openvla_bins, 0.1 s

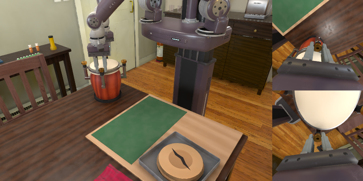R -172 -209 1111, 2 86 51, -91 23 -34, 27. L -166 -103 931, 3 86 51, -99 8 -7, 28. Base. Camera 597, -3 -86 -51

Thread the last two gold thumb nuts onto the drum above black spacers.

128 128 128 129 168 151 48 128 128 128 130 167 152 49 128 128 128
